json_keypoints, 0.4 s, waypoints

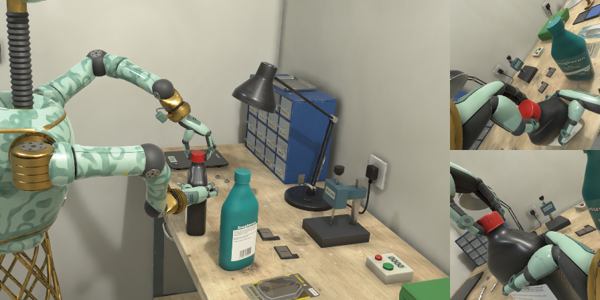R 490 125 128, 29 94 -18, 95 -30 0, 70, tips 12 -4 105, 18 80 107, 4 77 106. L 487 127 217, 0 0 -100, -96 26 0, 32, tips 13 -18 104, 18 -62 105, 3 -62 105. Camera 106 -1180 726, 31 89 -34, 95 -31 6
{"right": {"points": [454.6, 12.0, 149.3, 447.1, 138.1, 128.1, 532.6, 111.5, 128.4], "thumb": [12.5, -3.6, 105.3], "index": [18.0, 80.3, 106.8], "middle": [3.5, 76.8, 105.8]}, "left": {"points": [486.8, 127.1, 337.0, 461.7, 133.9, 217.1, 511.6, 120.3, 217.0], "thumb": [13.0, -17.6, 104.1], "index": [17.6, -62.1, 105.2], "middle": [3.1, -61.8, 104.9]}}

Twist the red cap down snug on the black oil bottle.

{"right": {"points": [451.4, 3.2, 151.6, 446.0, 128.6, 130.2, 527.1, 103.3, 130.6], "thumb": [13.7, 2.1, 106.6], "index": [18.0, 79.0, 106.9], "middle": [3.5, 88.8, 105.3]}, "left": {"points": [486.4, 126.9, 338.0, 468.7, 131.7, 218.0, 504.2, 122.0, 218.0], "thumb": [15.0, -45.2, 94.4], "index": [17.4, -42.3, 99.4], "middle": [3.3, -52.5, 101.9]}}
